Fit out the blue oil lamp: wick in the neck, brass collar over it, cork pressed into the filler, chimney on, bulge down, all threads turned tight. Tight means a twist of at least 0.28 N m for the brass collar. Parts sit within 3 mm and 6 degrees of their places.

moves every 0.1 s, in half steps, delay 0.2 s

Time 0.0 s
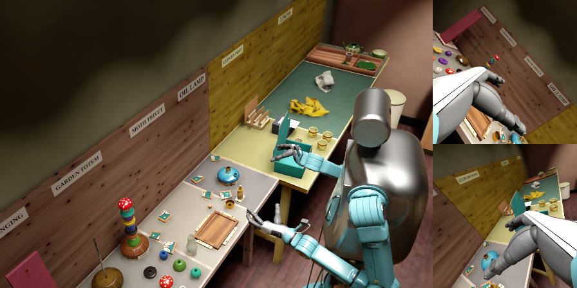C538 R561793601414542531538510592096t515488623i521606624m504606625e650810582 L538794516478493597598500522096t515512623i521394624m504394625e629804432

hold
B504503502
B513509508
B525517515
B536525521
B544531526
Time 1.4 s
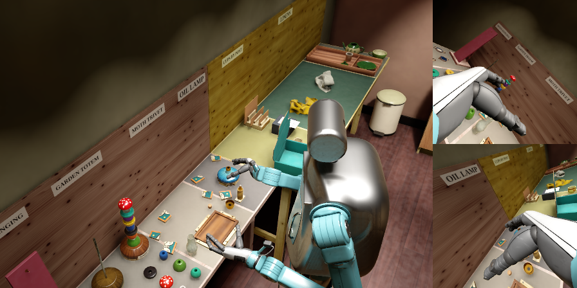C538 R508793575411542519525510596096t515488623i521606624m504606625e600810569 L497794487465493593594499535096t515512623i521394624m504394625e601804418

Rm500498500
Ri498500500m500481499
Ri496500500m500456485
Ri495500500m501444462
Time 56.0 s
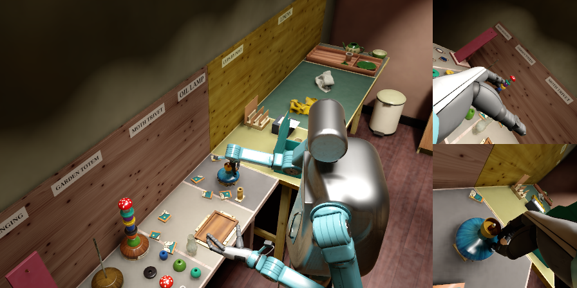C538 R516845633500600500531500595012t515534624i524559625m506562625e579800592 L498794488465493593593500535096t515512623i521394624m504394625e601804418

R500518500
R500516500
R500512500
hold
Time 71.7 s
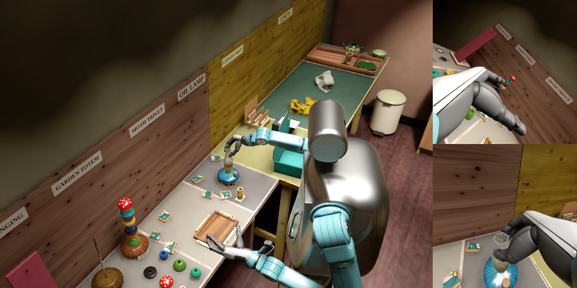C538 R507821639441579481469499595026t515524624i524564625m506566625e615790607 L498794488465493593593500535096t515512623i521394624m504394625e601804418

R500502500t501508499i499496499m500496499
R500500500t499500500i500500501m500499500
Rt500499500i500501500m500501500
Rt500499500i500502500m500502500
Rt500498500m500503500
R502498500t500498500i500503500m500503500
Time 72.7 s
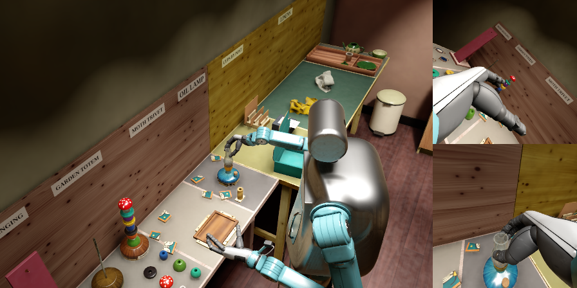C538 R508820639441579481469500595035t515520624i524570626m506571626e615789607 L498794488465493593593500535096t515512623i521394624m504394625e601804418

R540444515e536466515
R551444518e544470507
R563442520e550470500
R567446520
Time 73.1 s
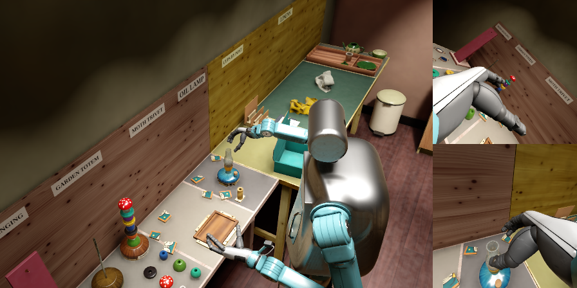C538 R514809642441579481469500595065t515507624i524586626m506587626e621783611 L498794488465493593594500535096t515512623i521394624m504394625e601804417

R557456518
R542470513
R520484509
R506494502
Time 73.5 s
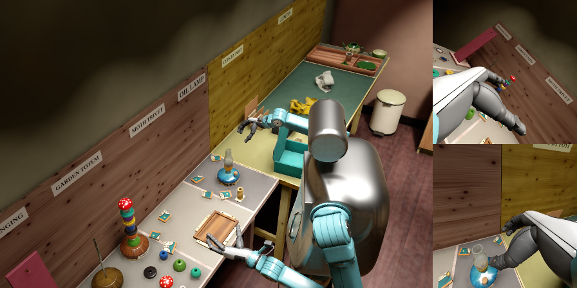C538 R527798646441579481469500595065t515507624i524587626m506587626e631778610 L498794488465493593594500535096t515512623i521394624m504394625e600804417

hold
hold
hold
hold
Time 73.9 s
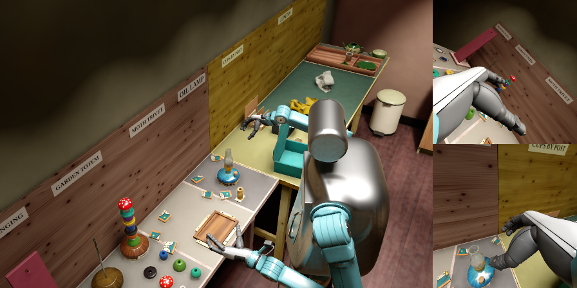C538 R530796647441579481469500595065t515507624i524587626m506587626e633777609 L498794488465493593593500535096t515512623i521394624m504394625e601804417

hold
hold
hold
hold
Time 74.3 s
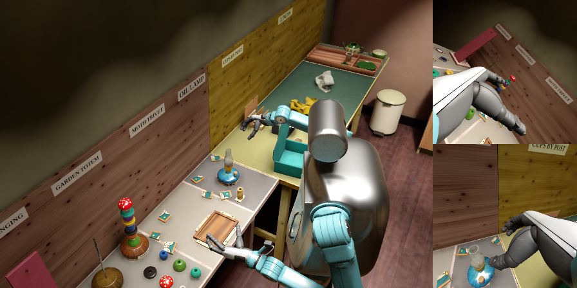C538 R530796647441579481469500595065t515507624i524587626m506587626e633777609 L498794488465493593593500535096t515512623i521394624m504394625e601804418

hold
hold
hold
hold
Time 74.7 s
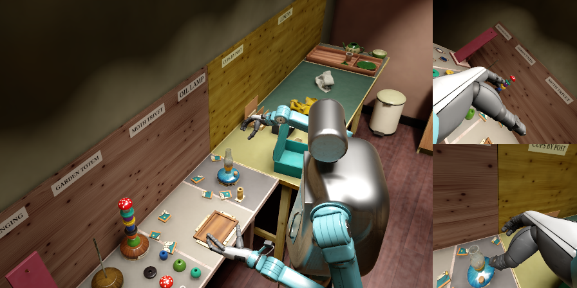C538 R530796647441579481469500595065t515507624i524587626m506587626e633777609 L498794488465493593593500535096t515512623i521394624m504394625e601804418

done
